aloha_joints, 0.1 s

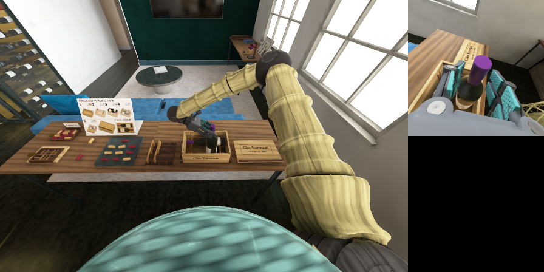R joints 105 15 52 96 96 112 172, 695 -154 265, -14 -82 -55, -99 17 0, 56. Torso joints 815. Base. Head -10 47. Camera 129 -14 843, 67 -12 -73, -18 -98 0
[1.841, 0.269, 0.904, 1.681, 1.673, 1.952, 3.003, 0.50, 0.815, 0.000, 0.000, 0.000, -0.176, 0.821]

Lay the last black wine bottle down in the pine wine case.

[1.866, 0.122, 0.750, 1.619, 1.736, 2.007, 2.995, 0.50, 0.815, 0.000, 0.000, 0.001, -0.178, 0.822]
